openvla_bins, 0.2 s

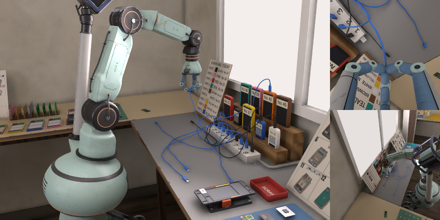R 130 -89 1449, 3 95 31, -64 -22 74, 1, tips 0 -7 133, 8 6 133, -7 4 130. Base. Camera 515, -4 -96 -29

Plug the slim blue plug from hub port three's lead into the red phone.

137 124 116 122 153 140 1 128 128 128 128 128 128 128 128 128 128 128 128
